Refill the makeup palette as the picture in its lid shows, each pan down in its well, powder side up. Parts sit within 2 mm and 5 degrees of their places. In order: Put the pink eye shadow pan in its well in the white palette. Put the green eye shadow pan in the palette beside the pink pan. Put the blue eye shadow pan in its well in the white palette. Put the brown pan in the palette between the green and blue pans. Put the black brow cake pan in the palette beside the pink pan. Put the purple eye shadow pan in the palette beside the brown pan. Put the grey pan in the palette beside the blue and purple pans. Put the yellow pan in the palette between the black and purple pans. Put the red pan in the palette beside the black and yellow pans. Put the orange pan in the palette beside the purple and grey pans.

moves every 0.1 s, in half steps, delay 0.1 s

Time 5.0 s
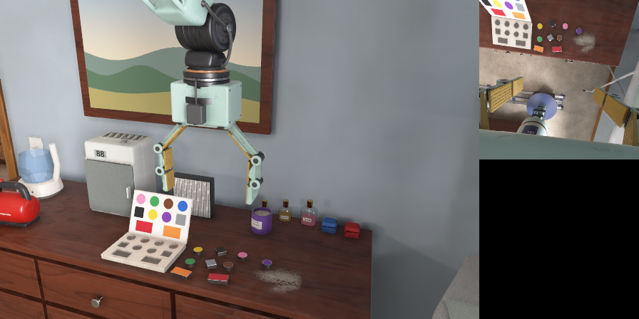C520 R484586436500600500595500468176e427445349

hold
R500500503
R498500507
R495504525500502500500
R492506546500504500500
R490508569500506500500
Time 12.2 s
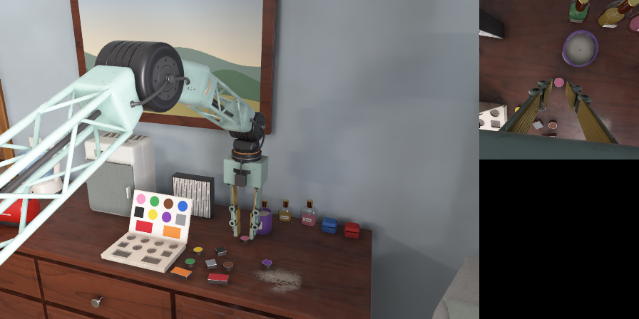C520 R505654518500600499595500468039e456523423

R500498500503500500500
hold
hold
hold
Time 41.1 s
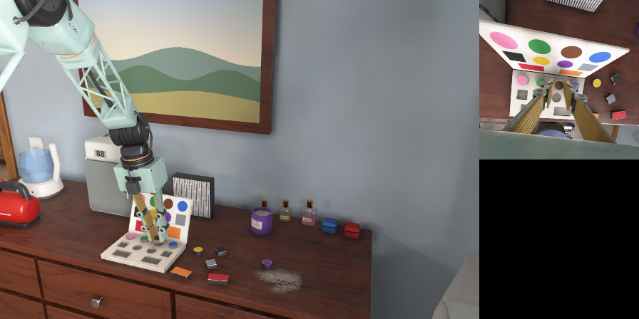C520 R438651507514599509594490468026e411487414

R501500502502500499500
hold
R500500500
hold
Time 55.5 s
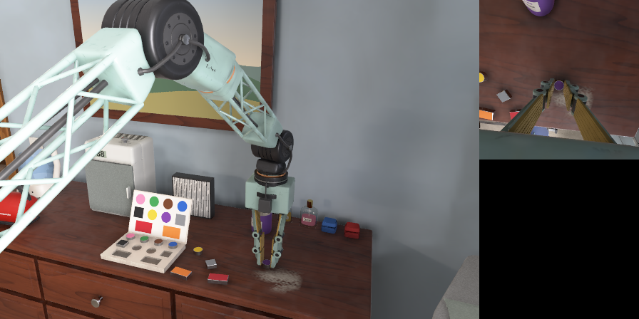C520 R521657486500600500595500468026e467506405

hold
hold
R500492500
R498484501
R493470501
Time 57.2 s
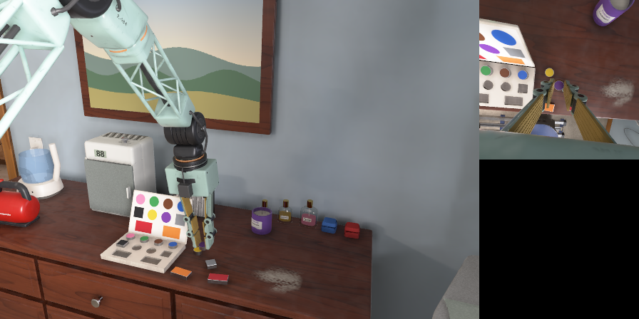C520 R469647492511599507594492468026e430483405

R393502512503500497500
R393504512503500497500
R395508513502500499500
R410510511
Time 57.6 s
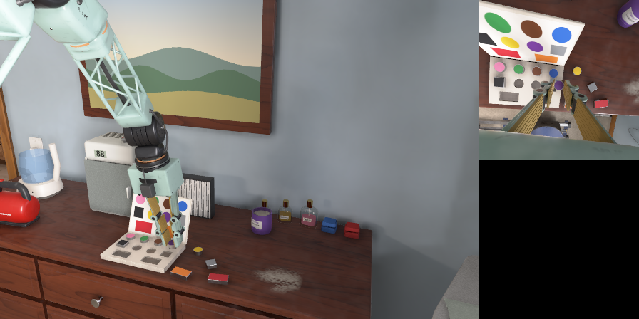C520 R448648495514599509594489468026e419480406

R427512509501498502500
R454514505
R477512501
R493508501
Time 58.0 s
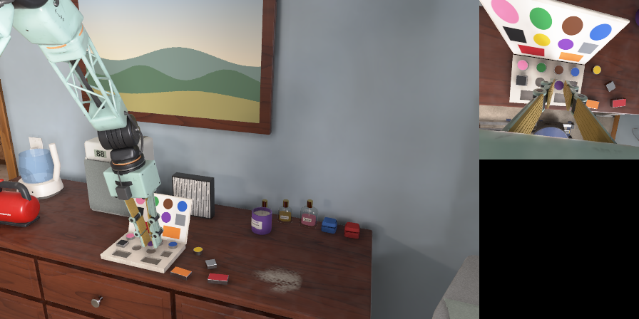C520 R435651496515598510594489468026e409481408

R498506501
hold
hold
hold
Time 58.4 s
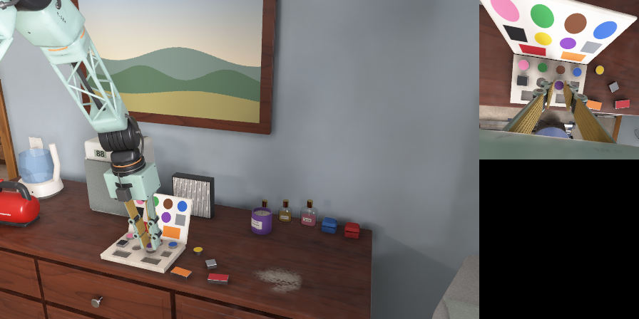C520 R435651496514599510594490468026e409481409

R500506500
R500512500
R499510498
R497504497498500501500
R499502498494500508500
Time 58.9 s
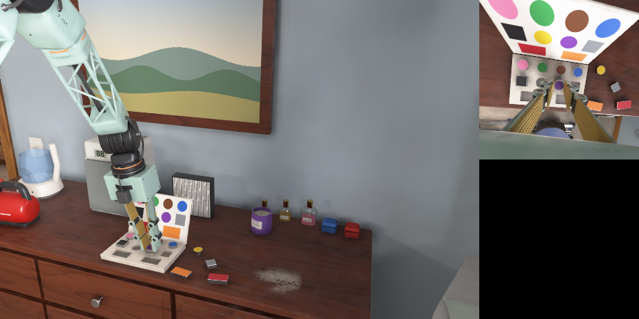C520 R435653496514599510594490468026e409482410

R503506500489500515500
R505508503486500520500
R505508503488500520500
R503506503495500512500
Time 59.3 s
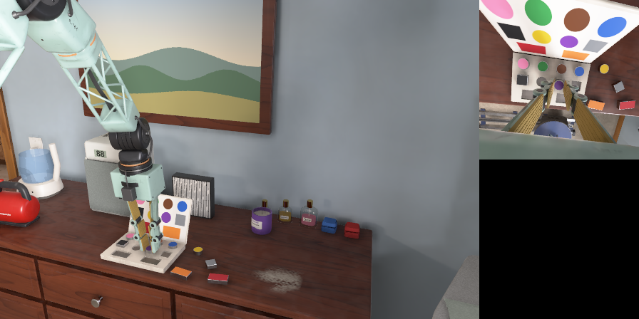C520 R435654497504600501595497469026e415487413

hold
R500500500
hold
R501500502500500500510
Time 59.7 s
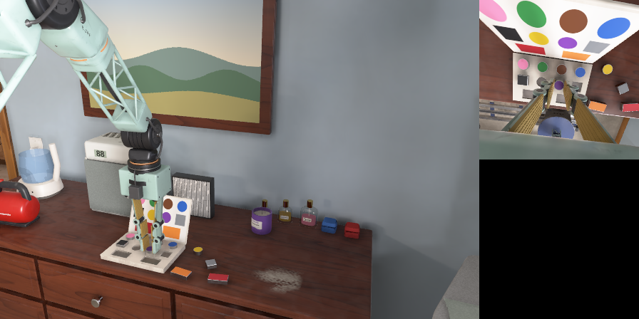C520 R435654497500600500595500469026e416488413

hold
hold
hold
hold
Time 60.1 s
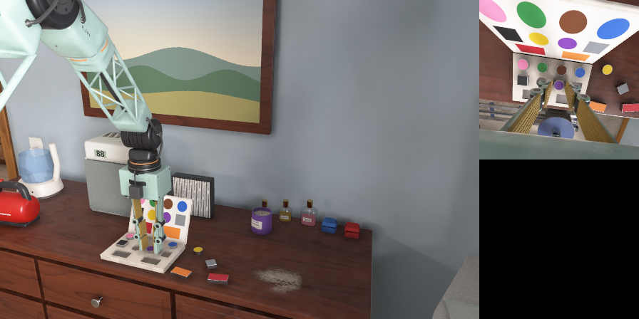C520 R435654497500600500595500469036e416488414

hold
R500496500
R502490499
R506484498500498500500
R512482495500494500503
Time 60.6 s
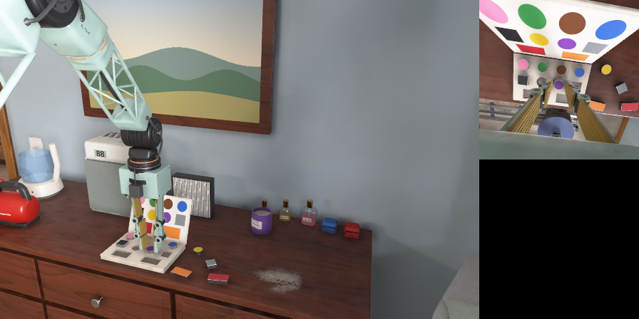C520 R435653497500600500595500469036e416488413

R532482491500484500500
R552482487500472500500
R574488482498464501500
R588494478498458501500
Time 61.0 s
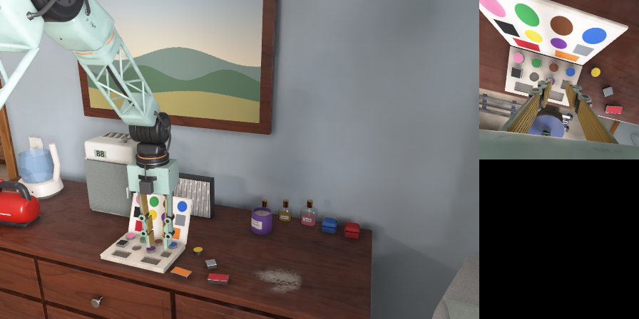C520 R444649495500600500599500484039e420485410

R596500477500456500500
R594500475500458500500
R593504474500462497500
R591510475500468497500
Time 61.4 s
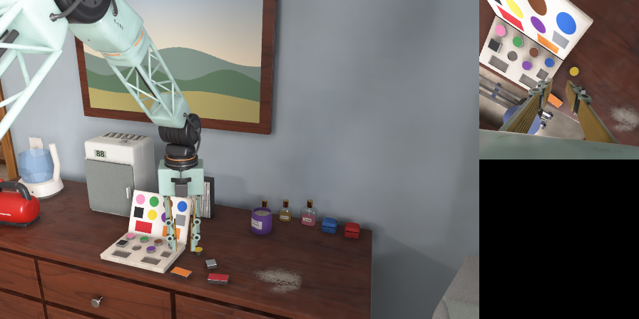C520 R464649489499600500599501515039e431486407

R580514480500478497500
R565516484499488498500
R541516489
R522512495
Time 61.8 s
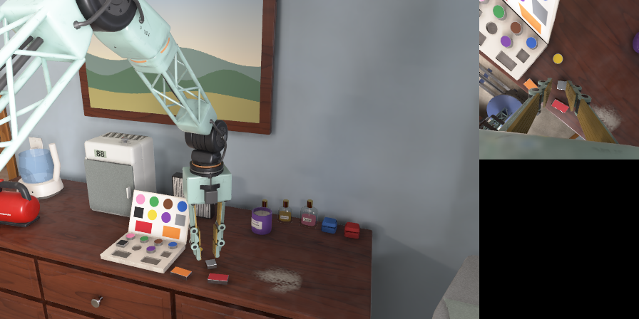C520 R479652485499600500596501529039e442488405

R507510499
R500506500
R497504500
hold
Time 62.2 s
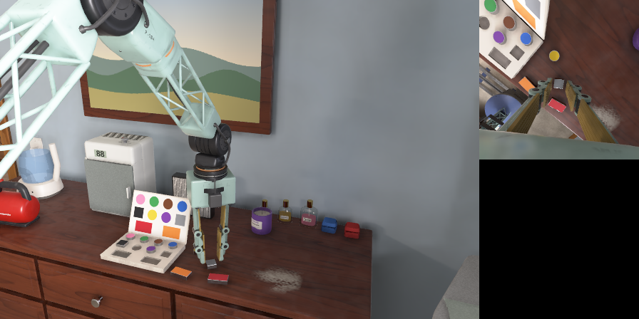C520 R481654485499600500596501529039e444490406

hold
R500508500
R498516501500498500500
R498518501
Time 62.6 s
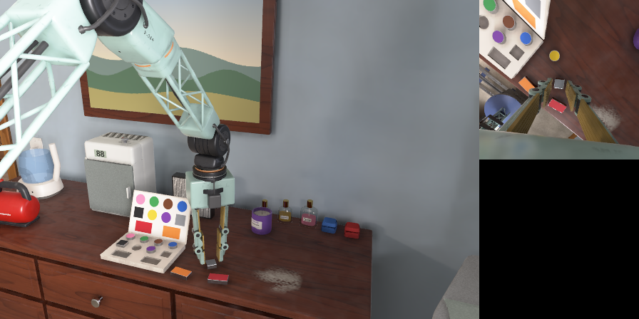C520 R481655485500600500595500530039e444491406

R500514500500500500482
R502508499
R500506500
hold
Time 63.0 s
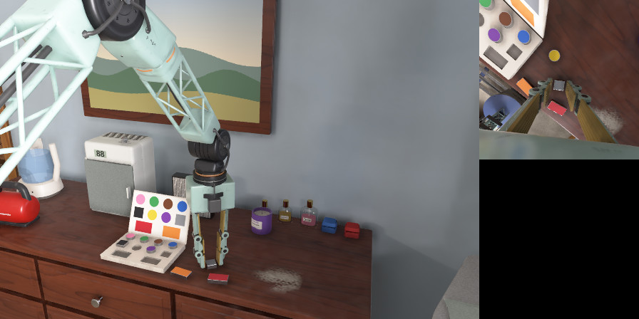C520 R481657485500600499595500530034e444492407

hold
hold
R500500500502500499491
hold
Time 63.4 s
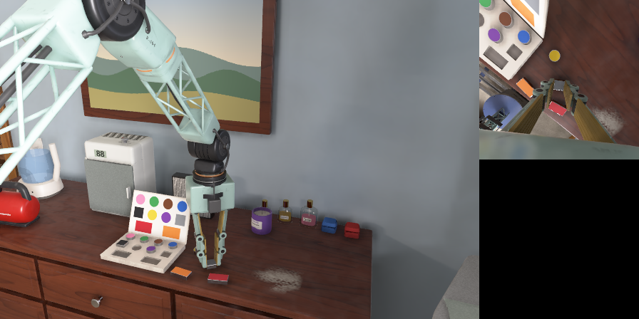C520 R481657485500600500595500530027e444492407

R500500500500500500500
hold
hold
R500492500
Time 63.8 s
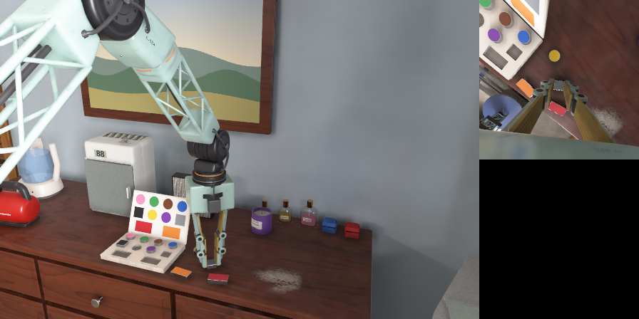C520 R481657485500600500595500530027e444492407

R499482498
R494470500500504500500
R488464502502510499500
R470462507503524495500
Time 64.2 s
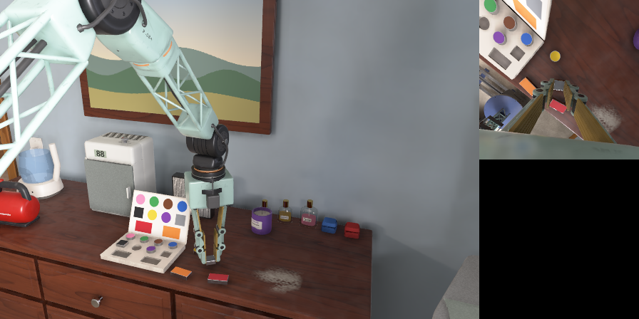C520 R480653485500600500596500528027e443490406

R449466511506536492500
R434480514508544491500
R429490515509546489500
R425500516508546491500
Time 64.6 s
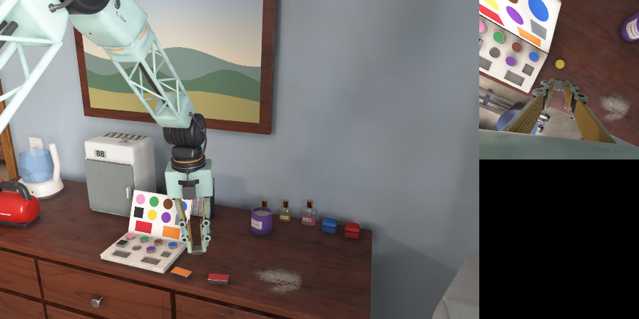C520 R469647487507600505600493500027e434483403

R419504519509544492500
R420508517506536495500
R429512515505522496500
R448512513503512500500
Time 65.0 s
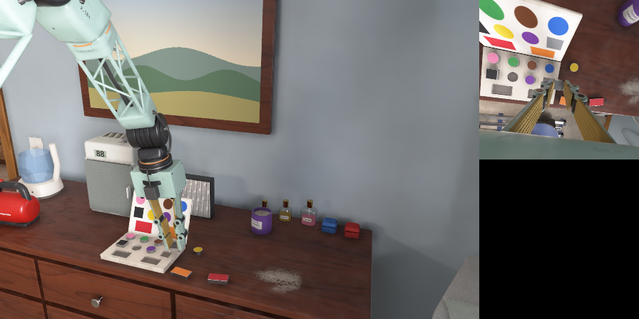C520 R452648491515599507595488471027e420480405

R470512507
R487510503
R497508500
R502504499
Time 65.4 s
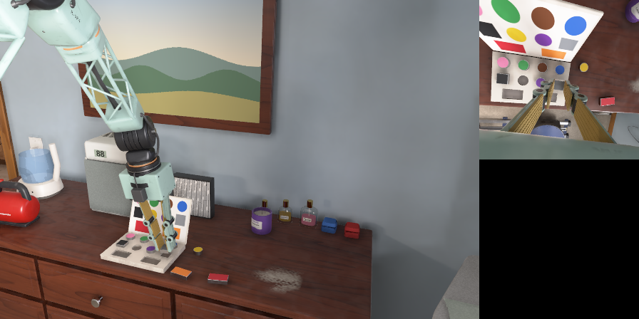C520 R446651493515599507594488468027e416481407

hold
R500500500
hold
hold
R500506500
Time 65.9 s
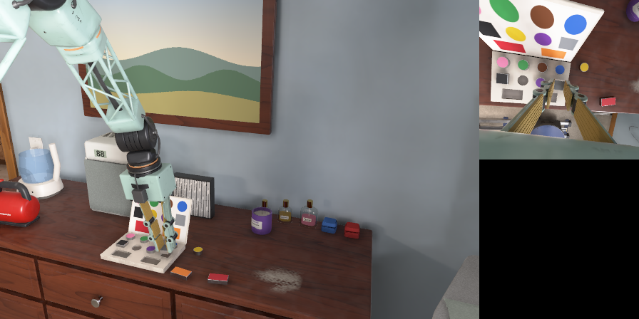C520 R447651492515599508594488468027e416481407

R500512500
R497512500
R495506497498500501500
R499502498496502508500
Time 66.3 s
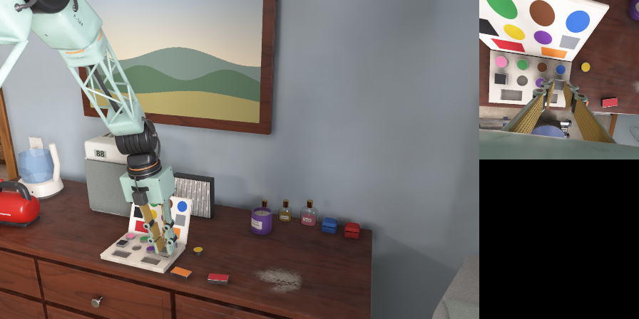C520 R446653492515599507594489468027e416482408

R503506500492502515500
R505508503490500522500
R505508503490498522500
R505506503496500514500
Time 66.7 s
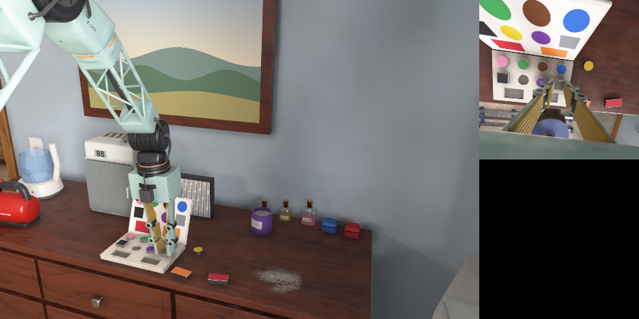C520 R447654493502600500595498468027e422487411

hold
hold
hold
R500500500500500500510
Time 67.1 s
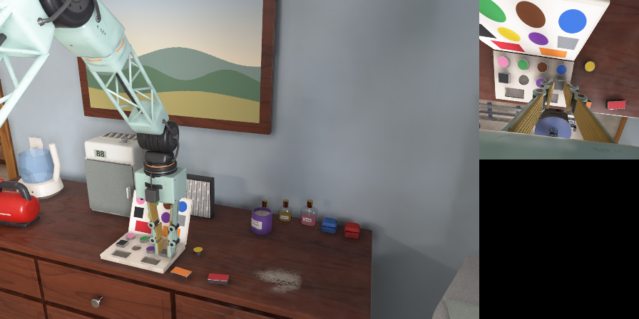C520 R447654493500600500595500468027e424487411

R500500500500500500509
hold
hold
hold
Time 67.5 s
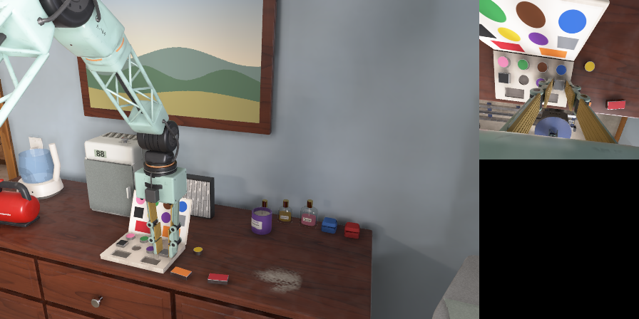C520 R447654493500600500595500468036e423487411

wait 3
R500496500
R500490500
R504484499500498500500
R513480500500496500503
R533480501498492501500
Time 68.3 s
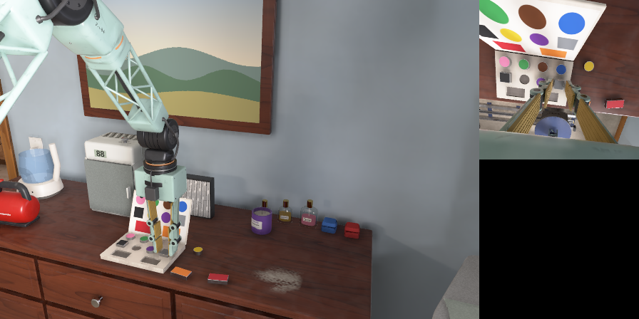C520 R447652493500600500595500468036e423486410

R554484504498488501500
R574494516500486500500
R579504525500488500500
R568512534500492500500
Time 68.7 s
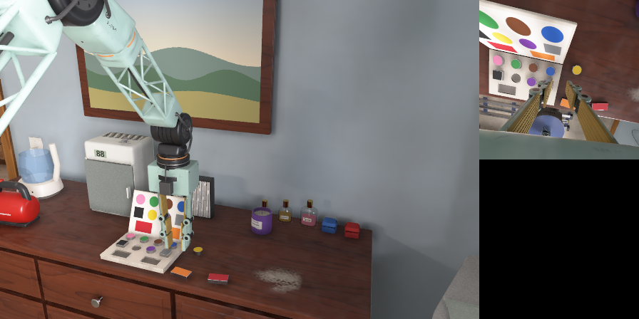C520 R460649495500600500597500477039e432489410

R554516536500494497500
R530516527
R514514517
R504510505
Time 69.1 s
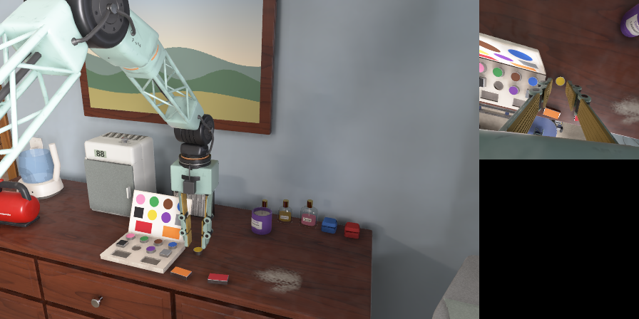C520 R469652501499600499598501481039e436496414

R501506502
hold
hold
hold
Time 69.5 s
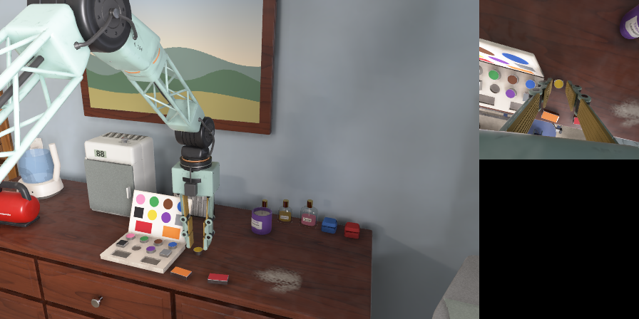C520 R470654501500600500598500481039e436497414

R500510500
R500518500
R500520500
R500512500501500502482
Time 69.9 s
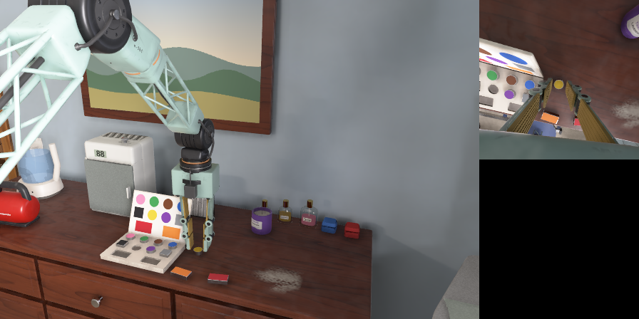C520 R470656501500600500598500481039e437498415

R500506500
R500504500500500500500
hold
hold
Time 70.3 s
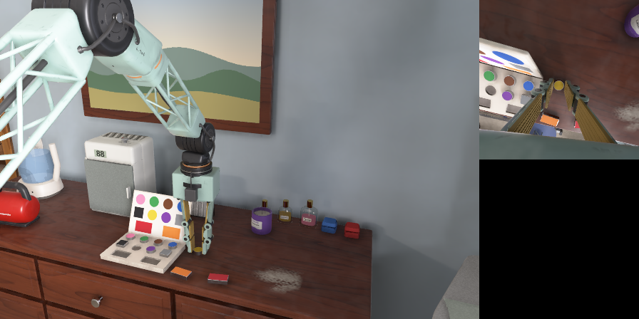C520 R470657501500600500598500481027e437498416

hold
R500500500500500500492
hold
hold
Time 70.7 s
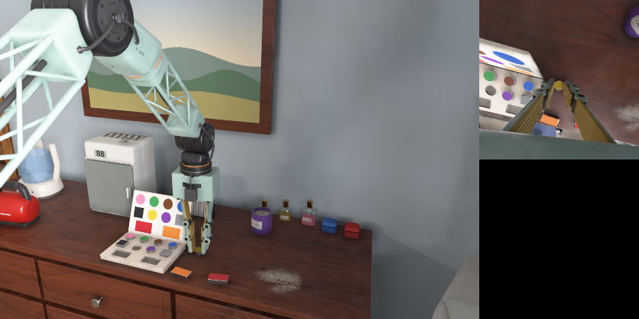C520 R470657501500600500598500481026e437498416

R500492500
R500484500
R494470500
R486464496502502499500
R467462492502504496500
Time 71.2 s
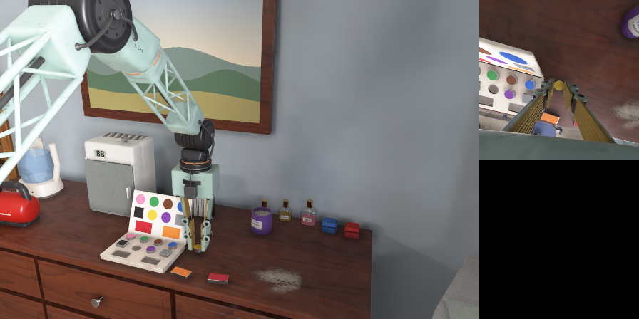C520 R469653501500600500598500480026e435495413

R444468487505506493500
R422478485505508490500
R408488484505508490500
R403498490505508490500
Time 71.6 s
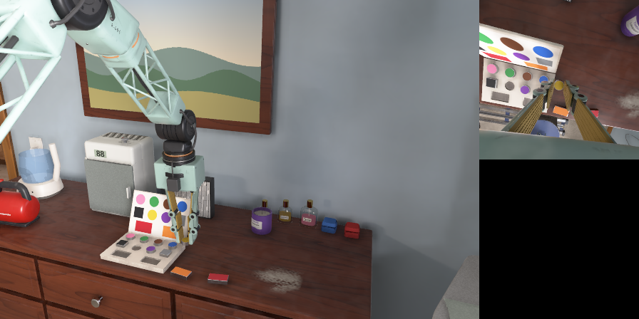C520 R459647499505600504597496476026e427487409

R401502495506510492500
R401504500505508493500
R403508506503506495500
R417510510503504497500
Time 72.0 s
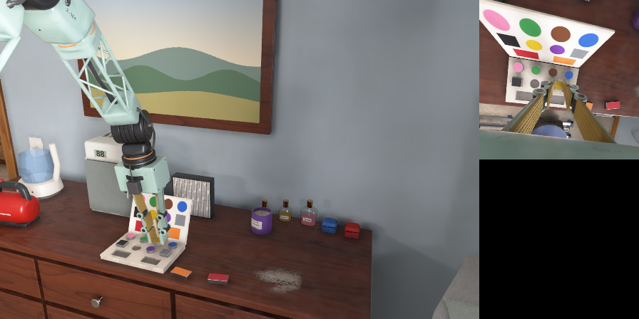C520 R438648498513599509595491469026e411481408

R434512511
R459512511
R481512506500500503500
R494508502
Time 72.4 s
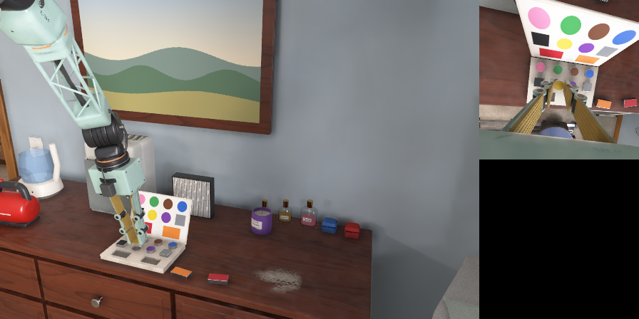C520 R423650500515598509594489468026e402482411

R498506501
hold
hold
hold
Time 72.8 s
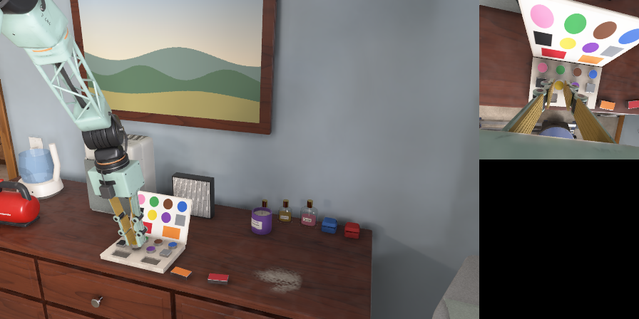C520 R423651500514599510594490467026e402483411

hold
R500506500
R500510500
R499510498
R497506497498500501500
